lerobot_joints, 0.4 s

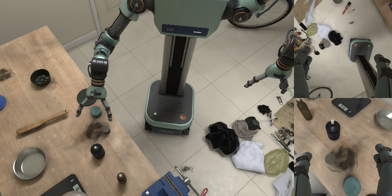R joints 14 36 117 27 -85 101, 585 -374 1025, 68 -7 -73, 2 -99 12, 126, tips 0 -75 146, 12 74 147, -12 74 147. L joints -7 141 118 -45 62 -70, 411 362 1158, 0 0 -100, 0 -100 0, 126, tips 0 75 145, 12 -74 147, -12 -74 147. Torso joints 731. Camera 1001 -67 1948, -51 -7 -86, -14 99 0
{"right_j1.pos": 13.9, "right_j2.pos": 35.6, "right_j3.pos": 117.2, "right_j4.pos": 26.7, "right_j5.pos": -85.2, "right_j6.pos": 100.5, "right_grip.pos": 100, "right_thumb_x.pos": 0.0, "right_thumb_y.pos": -74.9, "right_thumb_z.pos": 145.6, "right_index_x.pos": 11.5, "right_index_y.pos": 73.7, "right_index_z.pos": 146.7, "right_middle_x.pos": -11.5, "right_middle_y.pos": 73.7, "right_middle_z.pos": 146.7, "left_j1.pos": -7.1, "left_j2.pos": 141.1, "left_j3.pos": 118.2, "left_j4.pos": -45.0, "left_j5.pos": 61.8, "left_j6.pos": -70.4, "left_grip.pos": 100, "left_thumb_x.pos": 0.0, "left_thumb_y.pos": 75.2, "left_thumb_z.pos": 145.4, "left_index_x.pos": 11.5, "left_index_y.pos": -74.1, "left_index_z.pos": 146.5, "left_middle_x.pos": -11.5, "left_middle_y.pos": -74.1, "left_middle_z.pos": 146.5, "t1.pos": 730.9}

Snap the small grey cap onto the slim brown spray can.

{"right_j1.pos": 14.9, "right_j2.pos": 38.4, "right_j3.pos": 116.3, "right_j4.pos": 36.9, "right_j5.pos": -84.5, "right_j6.pos": 98.1, "right_grip.pos": 100, "right_thumb_x.pos": 0.0, "right_thumb_y.pos": -74.9, "right_thumb_z.pos": 145.6, "right_index_x.pos": 11.5, "right_index_y.pos": 73.6, "right_index_z.pos": 146.8, "right_middle_x.pos": -11.5, "right_middle_y.pos": 73.6, "right_middle_z.pos": 146.8, "left_j1.pos": -7.1, "left_j2.pos": 141.1, "left_j3.pos": 118.2, "left_j4.pos": -45.0, "left_j5.pos": 61.8, "left_j6.pos": -70.3, "left_grip.pos": 100, "left_thumb_x.pos": 0.0, "left_thumb_y.pos": 75.2, "left_thumb_z.pos": 145.4, "left_index_x.pos": 11.5, "left_index_y.pos": -74.1, "left_index_z.pos": 146.5, "left_middle_x.pos": -11.5, "left_middle_y.pos": -74.1, "left_middle_z.pos": 146.5, "t1.pos": 730.9}
